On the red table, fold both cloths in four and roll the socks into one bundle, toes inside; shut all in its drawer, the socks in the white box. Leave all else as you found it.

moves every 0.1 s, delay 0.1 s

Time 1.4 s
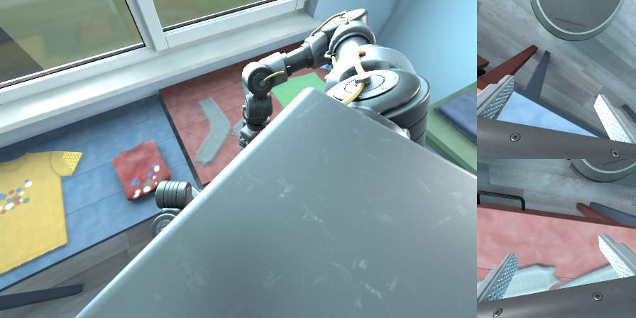C562 R516665354500600500434500425110e568573375 L461675288500600500434500425110e456639213 E451562

hold
L499499501
L496498505502501502500
L491495511506503504500
L486491518509506507500
L482487525512509510500
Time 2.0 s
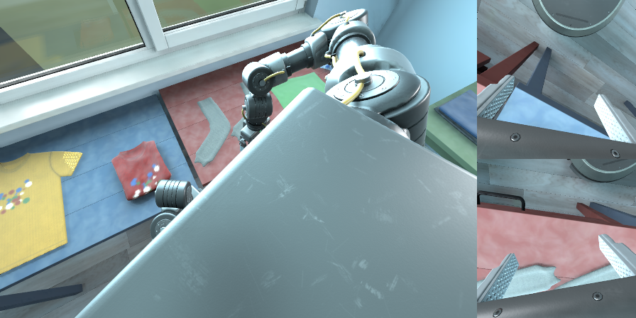C562 R516665354500600500434500425110e568573375 L458673292496600505432501427110e451639214 E451562

L479482532515511512500
L478477538518514513500
L479472540520517514500
L482468540522520515500
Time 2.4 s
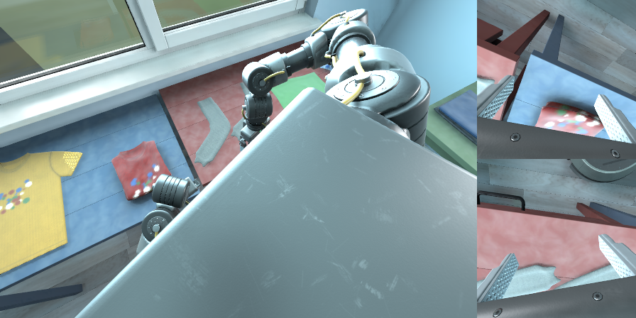C562 R516665354500600500434500425110e568573375 L449664308480592533418503443110e436635219 E451562

L487465537522524516500
L492466532520527515500e446476511
L497469525517530514500e445470511
L500475514512531513500e444465508
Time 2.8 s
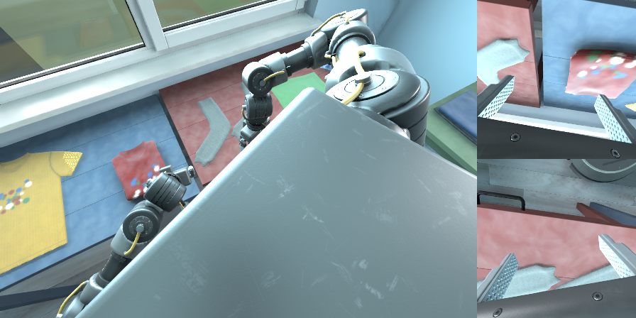C562 R516665354500600500434500425110e568573375 L445650321480574565403494477110e413625224 E451562

L501483502508533513500e443459505
L498492490503533512500e444454502
L492501477497532511500e447449500
L484509466491529510500e451445498
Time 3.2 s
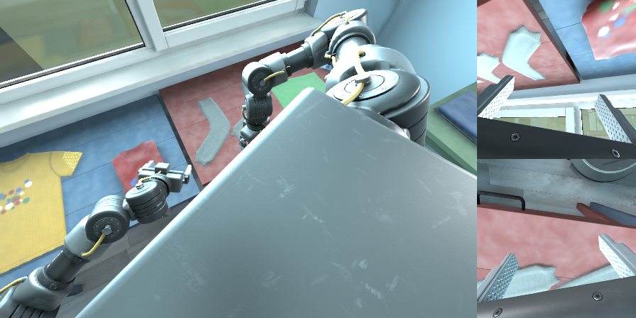C562 R516665354500600500434500425110e568573375 L444646318500568574405477521110e390606225 E451562

L474513455486526509500e454442494
L465514446482522509500e459440491
L458512440479517508500e465440489
L453509436478512508500e471443487
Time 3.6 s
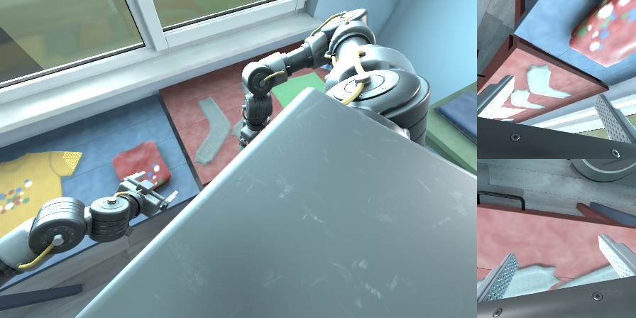C562 R516665354500600500434500425110e568573375 L433650300511581558419473552110e373583221 E451562

L450504433477508507500e476445485
L450499434477505506500e481448484
L452494437477502506500e485453485
L459491442479499505500e490461487
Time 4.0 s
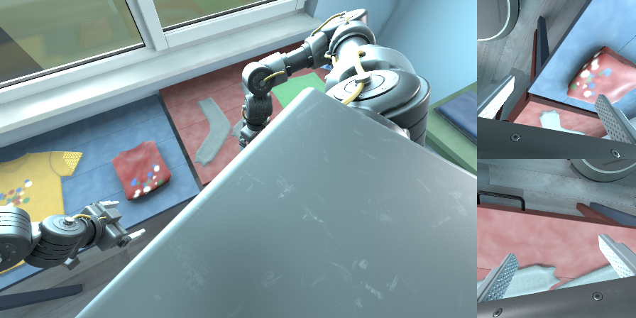C562 R516665354500600500434500425110e568573375 L411651271506596526427487568110e365562214 E451562

L464489447482498504500e493466486
L472489456485498503500e494472487
L479490465488497503500e496479491
L485492475491497502500e498484495
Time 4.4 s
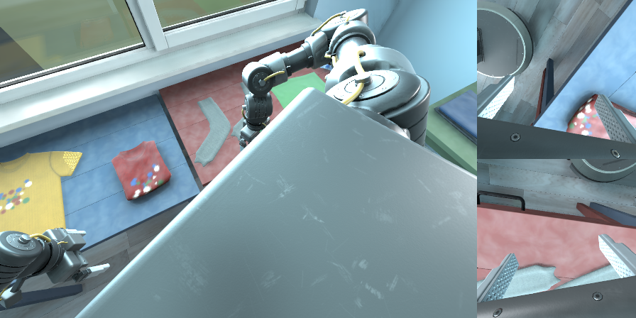C562 R516665354500600500434500425110e568573375 L400647253502600506426497567110e362550208 E451562

L491495486495499501500
L496498494
hold
hold
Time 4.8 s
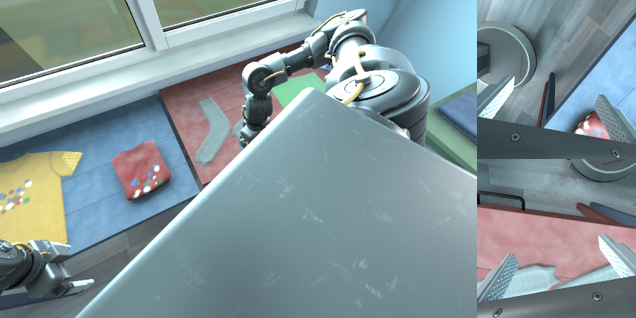C562 R516665354500600500434500425110e568573375 L396645248500600500425500566110e362548206 E451562

R484492493500483500486
R468484487500465500473e459494512
R458480484500456500500e442484516
R459480485500456500463e439474514
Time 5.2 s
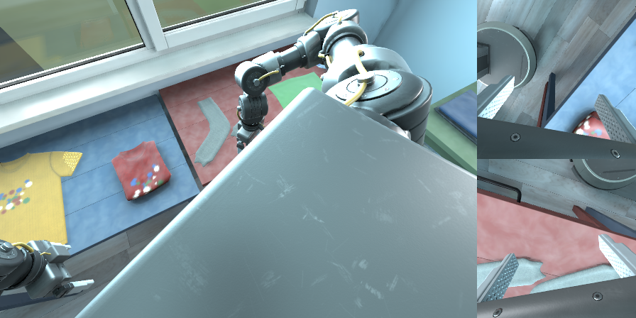C562 R508661351500600500461500408099e554570379 L396645248500600500425500566110e361548206 E451562

R460481485500457500500e439471510
R462481485500457500478e440470505
R462481485500457500500e444475500
R461480485500457500486e447477496 L501499500
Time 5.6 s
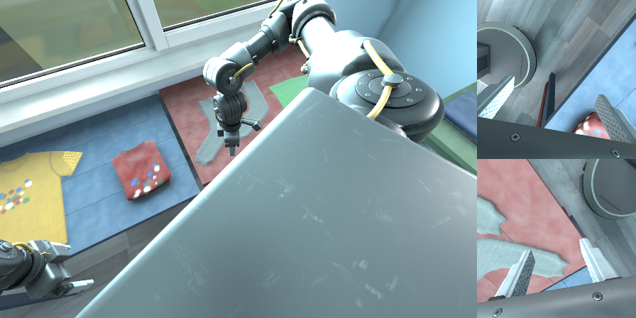C562 R492653344500600500523500403056e530558381 L396645248500600500425500566110e362548207 E451562

R461481485500457500500e452481493
R463482486500460500500e457482491
R476488490500474500500e474490494
hold
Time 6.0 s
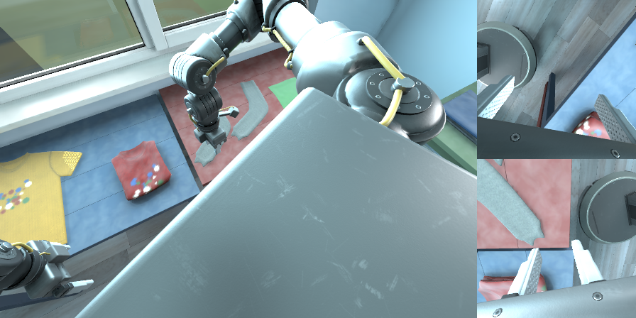C562 R476645338500600500575500433042e514551379 L397645248500600500425500566110e362548207 E451562

hold
hold
R500500500500500500500
hold
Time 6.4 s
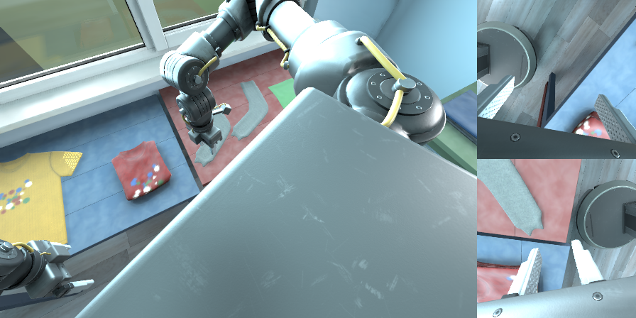C562 R475645338500600500575500434042e513552378 L396645248500600500425500566110e362548206 E451562

hold
hold
hold
B500500497
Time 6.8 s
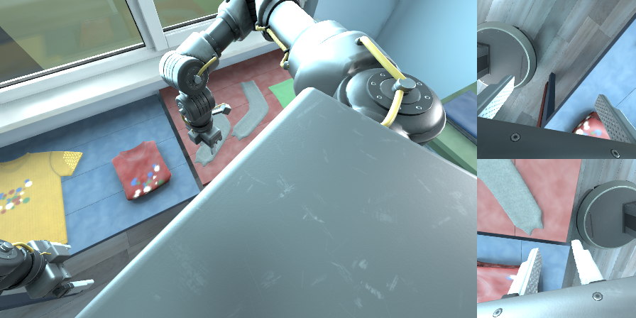C562 R475645338500600500575500434042e513552379 L397645248500600500425500566110e362548207 E451562

B500500490
B500500483
B500500476
R502500501 B500500470
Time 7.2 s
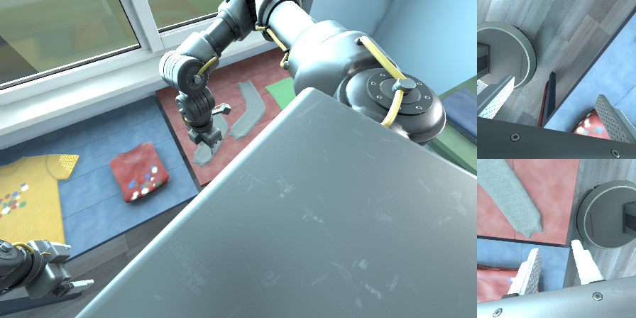C562 R475645338500600500575500434042e513552379 L397645248500600500425500566110e362548207 E451562

B500500464
L501500501 B500500457
B500500451
B500500446
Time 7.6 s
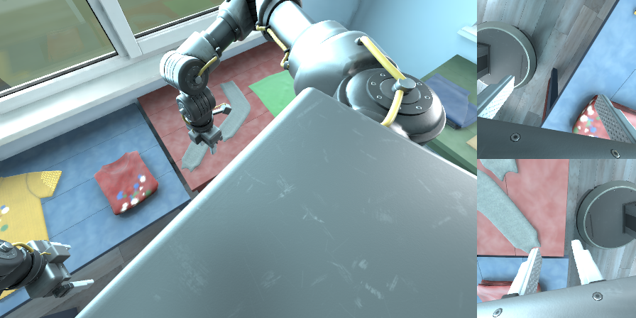C562 R476645338500600500575500434042e513552379 L397645248500600500425500566110e362548207 E451562

B500500442
R501500500 B500500436
B500500433
B500500428
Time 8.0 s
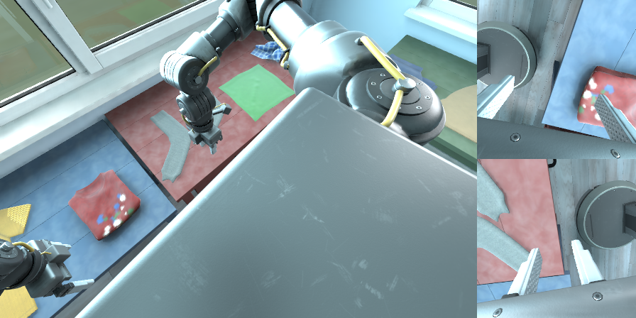C562 R476645338500600500575500434042e518552378 L397645248500600500425500566110e362548211 E451562

B500500426
L500499501 B500500423
B500500421
B500500418
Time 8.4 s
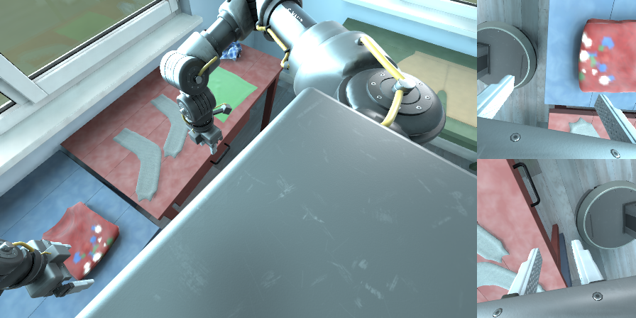C562 R476645338500600500575500434042e518552378 L397645248500600500425500566110e362548212 E451562

R501500500 L501500500 B500500417
B500500415
B500500418
B500500418
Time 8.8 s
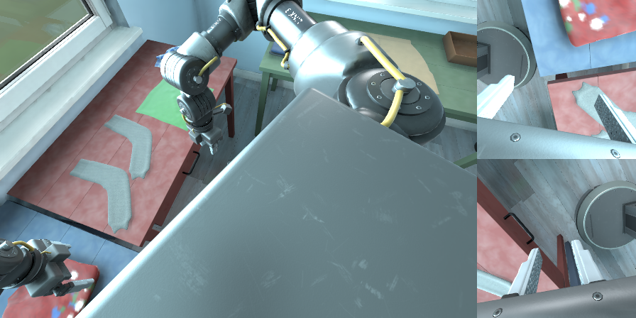C562 R476645338500600500575500434042e518552378 L397645248500600500425500566110e362548212 E451562

B500500419
B500500418
B500500422
B500500425
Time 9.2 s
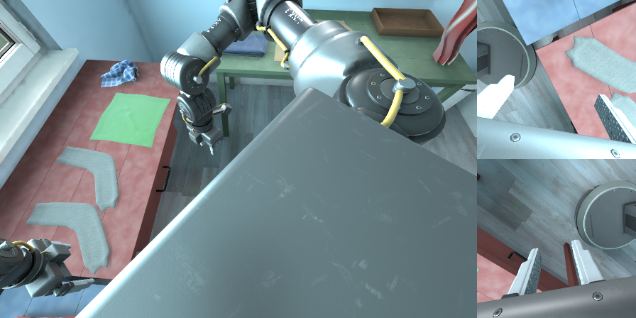C562 R476645338500600500575500434042e518552378 L397645248500600500425500566110e362548211 E451562

B500500427
B500500432
B500500437
L500500498 B500500440
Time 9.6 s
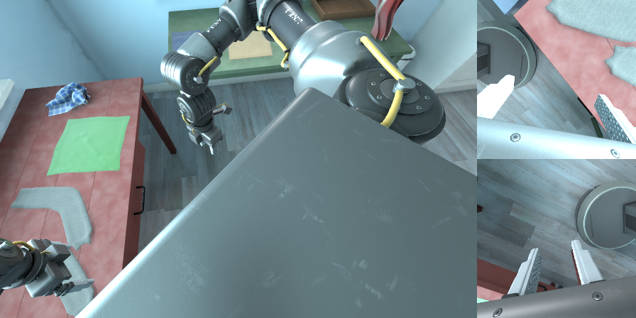C562 R476645338500600500575500434042e517552378 L397645248500600500425500566110e362548211 E451562

B500500446
B500500451
B500500458
R499499499 B500500463
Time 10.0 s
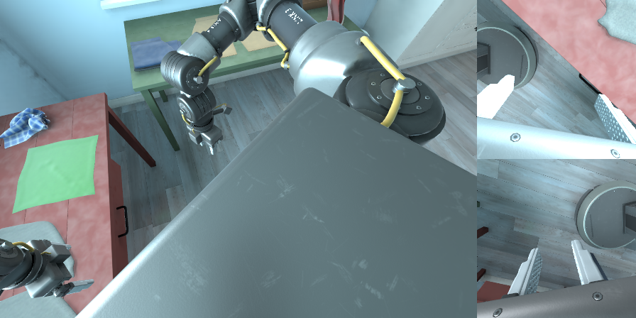C562 R476645338500600500575500434042e516552378 L397645248500600500425500566110e362548209 E451562

B500500469
B500500475
B500500483
R499500500 L499500499 B500500490
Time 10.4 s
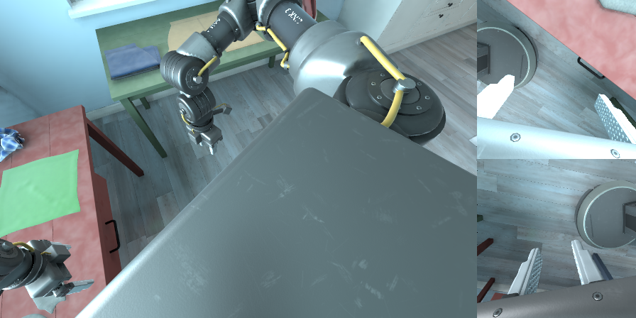C562 R475645338500600500575500434042e514552378 L397645248500600500425500566110e362548207 E451562

B500500495
R499500499
L500500499
hold
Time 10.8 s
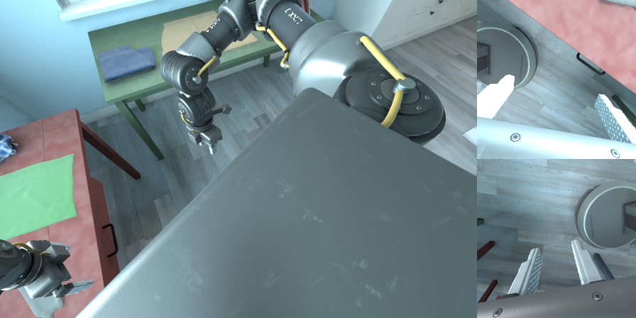C562 R475645338500600500575500434042e513552378 L396645248500600500425500566110e362548207 E451562

hold
hold
E508500
E530499
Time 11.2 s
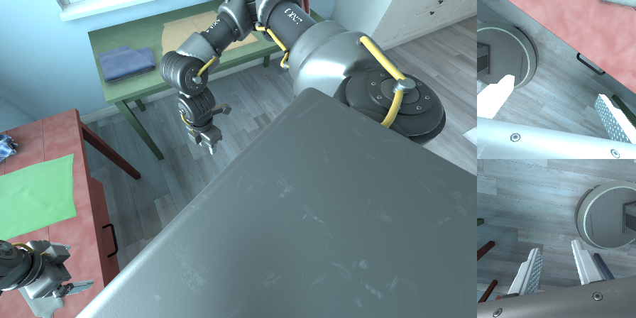C562 R475645338500600500575500434042e513552378 L396645248500600500425500566110e362548207 E451562

E563498
E595498
E618497
E627497
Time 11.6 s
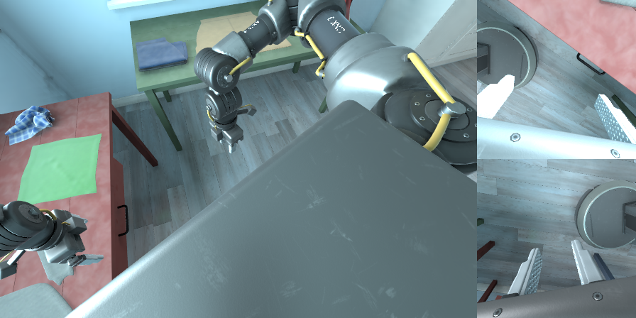C562 R505645341500600500554500416042e553552369 L404645277500600500446500584110e359548247 E468562

E620497
E597498
E563499
hold
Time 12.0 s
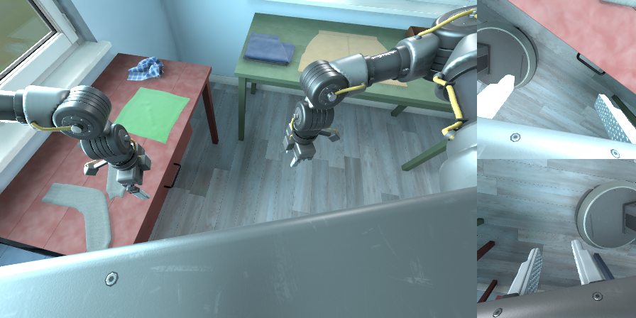C561 R555645327500600500508500400042e610552329 L436646318500600500493500600110e382548313 E496561

hold
hold
hold
hold
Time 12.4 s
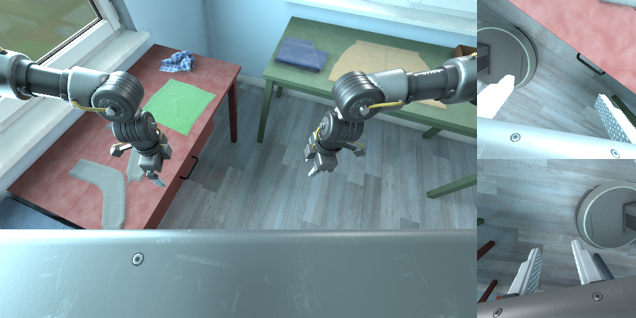C561 R562645323500600500500500400042e617552321 L442646323500600500500500600110e388548321 E500561

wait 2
B502500499
B508500499
B515500498
B521500498
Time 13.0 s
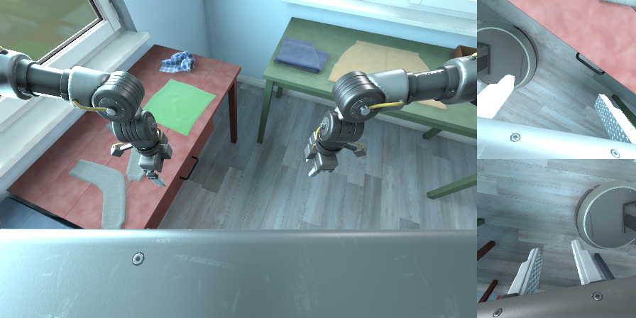C561 R562645323500600500500500400042e617552322 L442645323500600500500500600110e388548322 E500561

B527500497
B533500497
B538500496
B544500495
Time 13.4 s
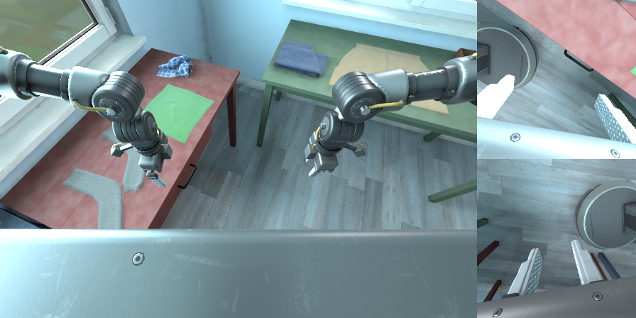C561 R562645323500600500500500400042e617552323 L442645323500600500500500600110e388548324 E500561

B549500495
B553500495
B558500494
B562500494
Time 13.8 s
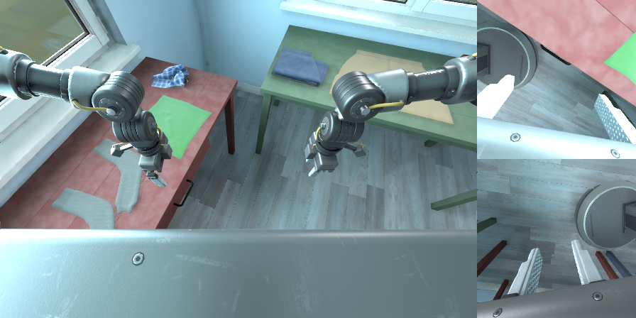C561 R562645323500600500500500400042e617552325 L442645323500600500500500600110e388548325 E500561

B565499493
B568499492
B569500494
B570500495
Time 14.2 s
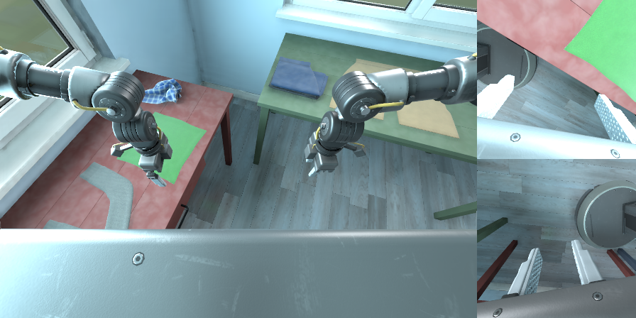C561 R562645323500600500500500400042e616552325 L442646323500600500500500600110e388548325 E500561

B572499493
B572499492
B571500494
B570500494
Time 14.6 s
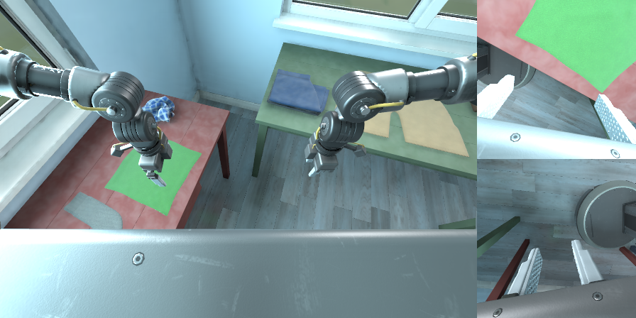C561 R562645323500600500500500400042e617552324 L442646322500600500500500600110e388548325 E500561

B570500493
B567499493
B564499493
B560500495
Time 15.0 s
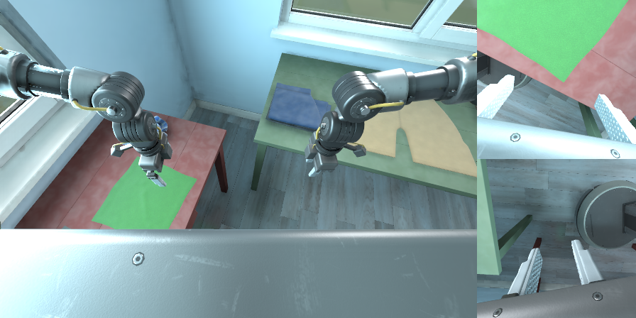C561 R562645323500600500500500400042e617552324 L442646323500600500500500600110e388548325 E500561

B557500496
B553500494
B549500495
B542500496
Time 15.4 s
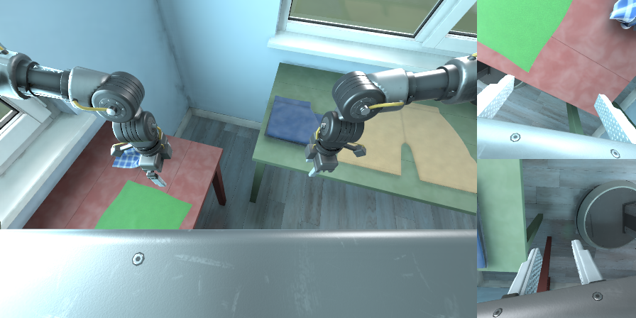C561 R562645323500600500500500400042e617552323 L442646322500600500500500600110e388548323 E500561

B538500496
B531500497
B526500497
B519500497
